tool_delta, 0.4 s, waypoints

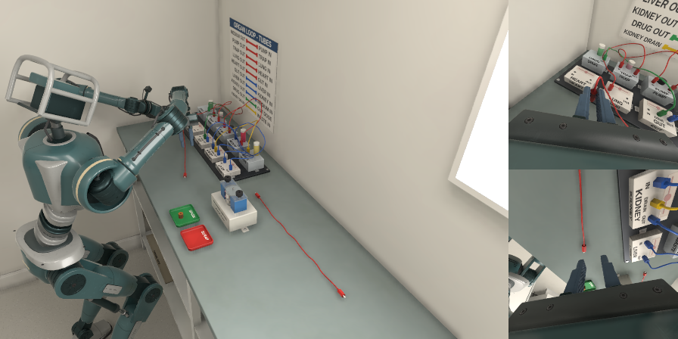R -266 849 1473, 13 93 -34, 93 0 37, 29. L -402 851 1797, 62 42 66, 73 -1 -68, 13. Base. Camera 973, 1 55 83, 100 -2 0

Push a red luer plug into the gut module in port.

R491493514503500507500 L500500500500500500487 B500500500
